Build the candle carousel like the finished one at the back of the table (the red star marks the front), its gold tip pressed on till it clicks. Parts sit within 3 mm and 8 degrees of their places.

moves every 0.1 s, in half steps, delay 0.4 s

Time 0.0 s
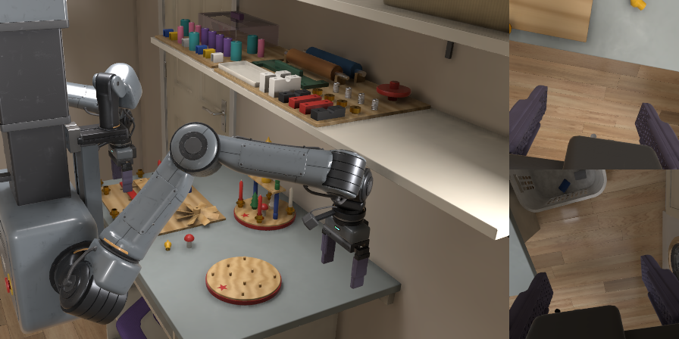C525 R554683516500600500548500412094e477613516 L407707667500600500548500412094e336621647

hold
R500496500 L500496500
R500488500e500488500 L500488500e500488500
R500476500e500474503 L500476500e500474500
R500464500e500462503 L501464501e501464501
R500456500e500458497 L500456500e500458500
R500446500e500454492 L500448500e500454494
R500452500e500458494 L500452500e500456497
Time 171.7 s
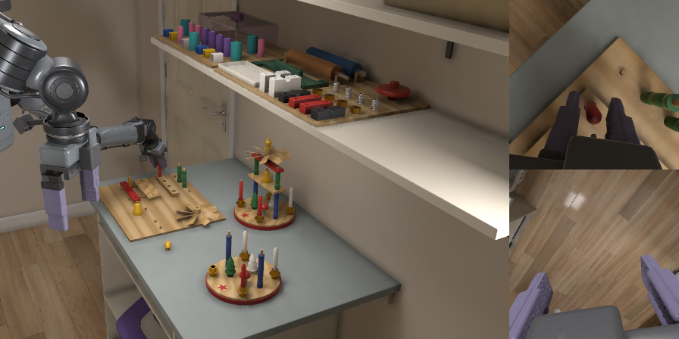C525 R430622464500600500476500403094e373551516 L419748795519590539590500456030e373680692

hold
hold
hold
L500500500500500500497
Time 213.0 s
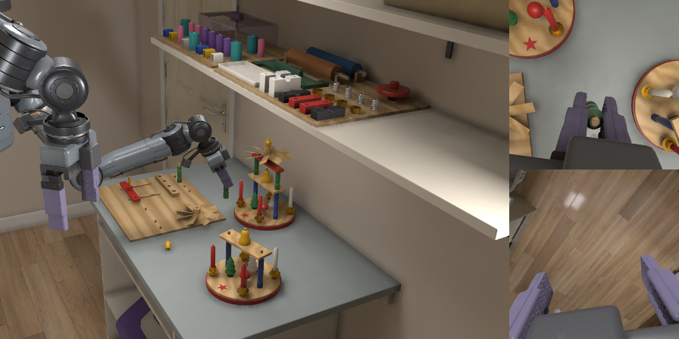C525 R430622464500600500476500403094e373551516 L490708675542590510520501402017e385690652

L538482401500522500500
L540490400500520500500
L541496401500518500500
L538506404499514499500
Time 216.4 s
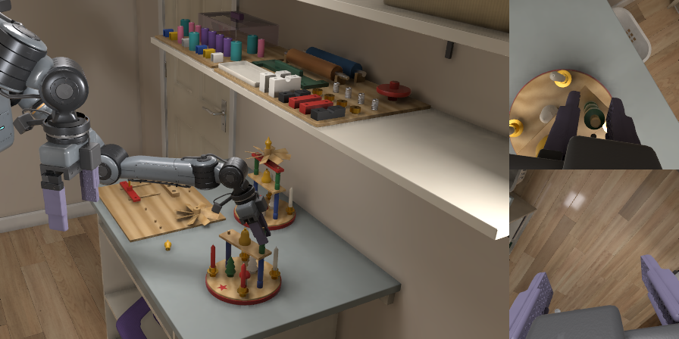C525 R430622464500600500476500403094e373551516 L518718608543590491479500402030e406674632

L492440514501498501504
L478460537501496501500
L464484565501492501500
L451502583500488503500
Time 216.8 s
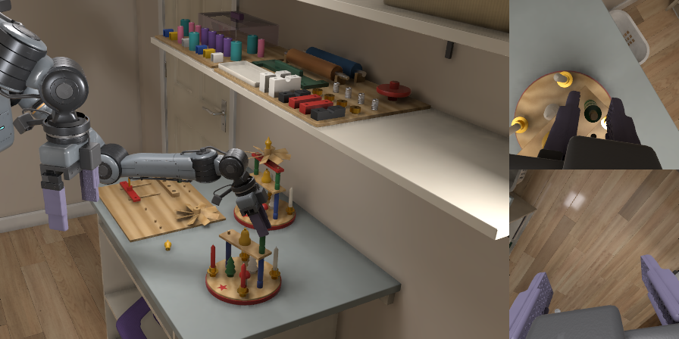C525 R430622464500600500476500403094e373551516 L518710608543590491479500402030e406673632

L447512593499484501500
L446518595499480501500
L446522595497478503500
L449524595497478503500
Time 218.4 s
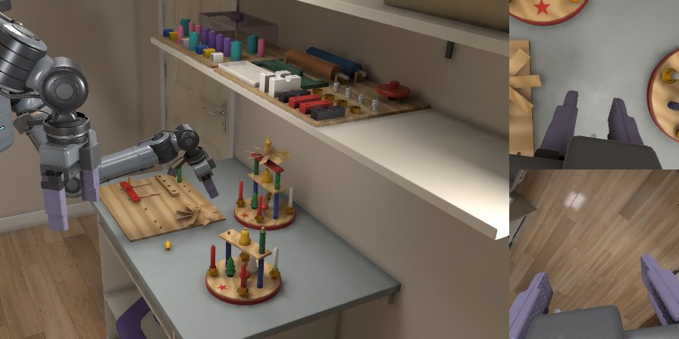C525 R430622464500600500476500403094e373551516 L477719680538592510531498405034e373695651

hold
L500500500
hold
B497503500
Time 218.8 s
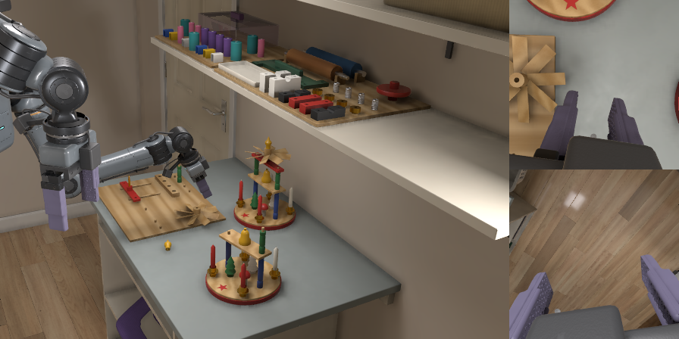C525 R430622464500600500476500403094e373551516 L472724689537592513533500406034e369696652

B489513499
B479525499
B472533499
L499500504 B471534499
B476528499
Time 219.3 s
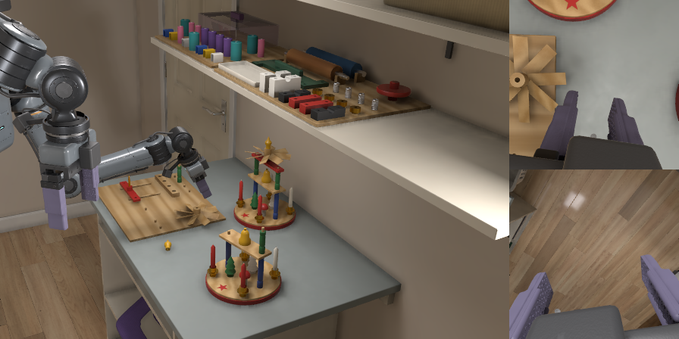C525 R430621464500600500476500403094e373551516 L472724689537592513533500406034e368696653

B485517499
hold
hold
hold
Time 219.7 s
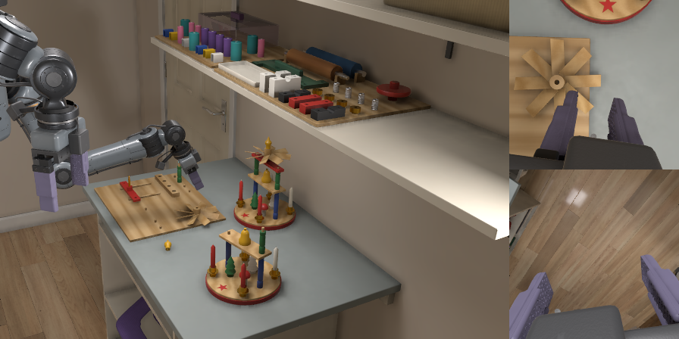C525 R421622481500600500476500403094e366551531 L463724706537592513533500406034e361696668

hold
hold
hold
L496486513
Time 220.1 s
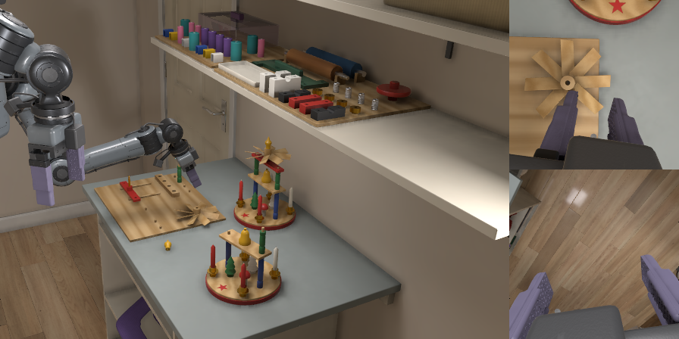C525 R419622484500600500475500403094e363551537 L462724708537592513533500406034e359696673

L492476531501498501500
L486480561503492500500
L478490587503488500500
L474500600503482500500
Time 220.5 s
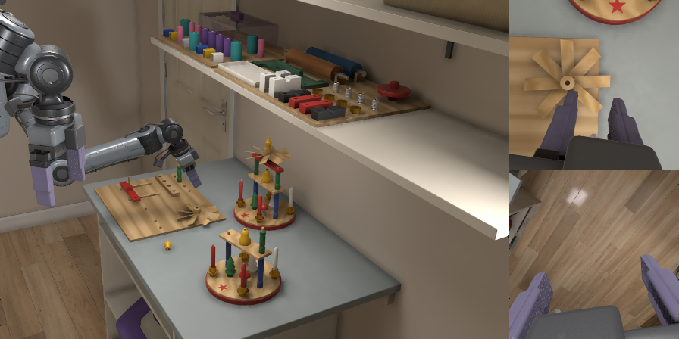C525 R420622484500600500476500403094e363551536 L462724709537592513533500406034e359696672

L476508604501478499500
L475514605501476499500
L475516603501476499500
L473516604500476497500
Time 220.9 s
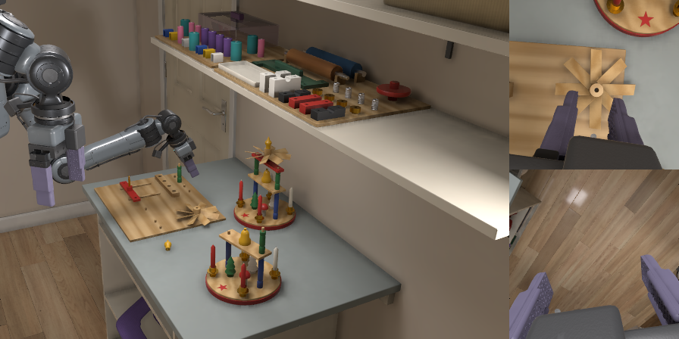C525 R419622484500600500476500403094e363551536 L458720724536592517540502408034e360695675

L473518604501476496500
L475520603501478496500
L475520603500478497500
L475522603500476497500
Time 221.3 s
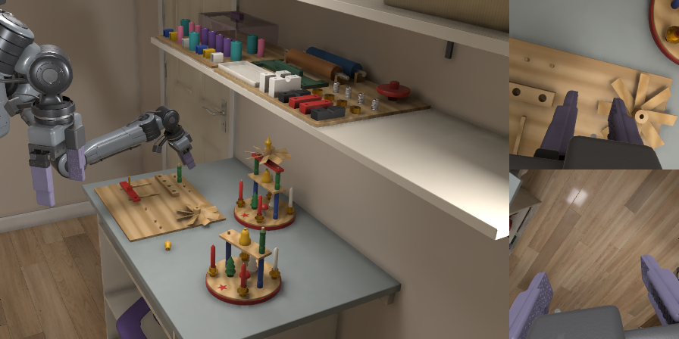C525 R419622484500600500475500403094e363551536 L452723747533591524555501417034e362693682

L474526600501478499500
L476528590501484499500
L481526578501488499500
L485524557501492501500
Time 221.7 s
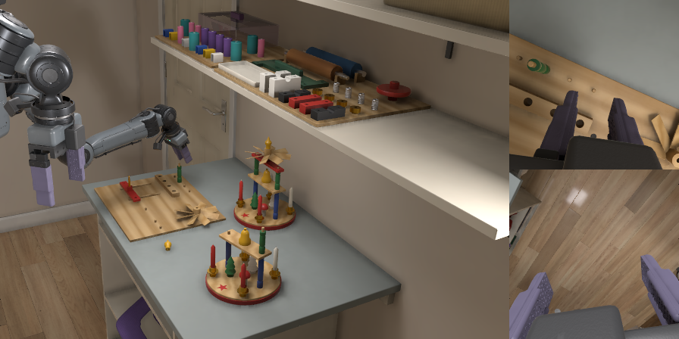C525 R419622484500600500475500403094e363551536 L447727768532591528568499426034e366690690

L490518537
L495510517
hold
hold
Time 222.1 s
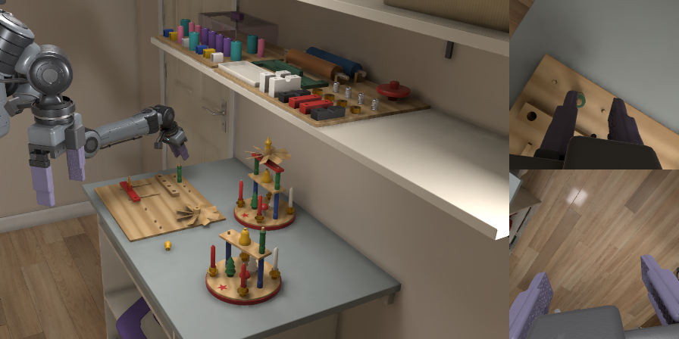C525 R420622484500600500476500403094e363551536 L442734789528590533577499436034e369684700

hold
hold
L501500499
hold
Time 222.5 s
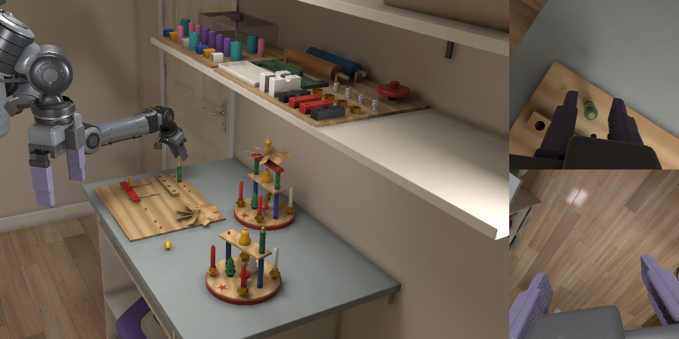C525 R419622484500600500475500403094e363551536 L441736793527590533578500437034e370682703

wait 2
L501514499
L500532497
L499546499
L499552499
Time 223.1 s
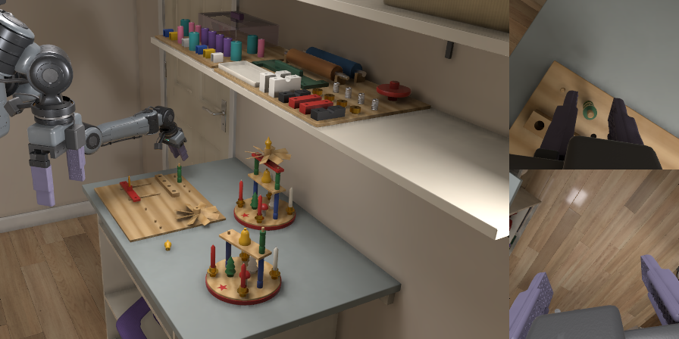C525 R419622484500600500476500403094e363551536 L441736793527590533578500437034e370682703

L500548500
L500540500
L500530500
L500522500
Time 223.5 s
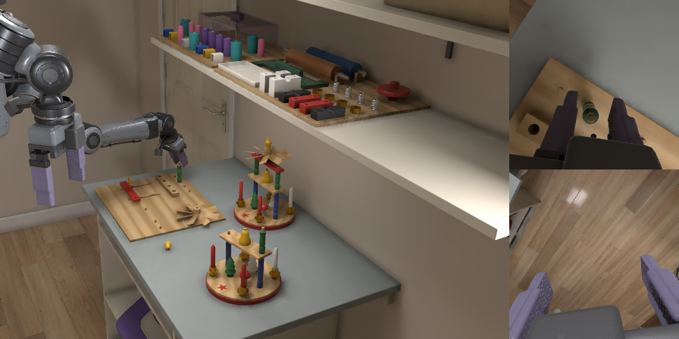C525 R419622484500600500476500403094e363551536 L441744792527590533578500437034e370682703

hold
L500502500
L500500500501500499479
hold
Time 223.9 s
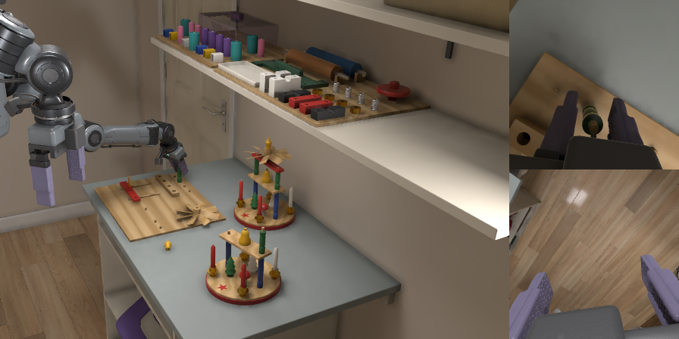C525 R419622484500600500476500403094e363551536 L441752792527590533578500437034e371681705

hold
hold
hold
hold
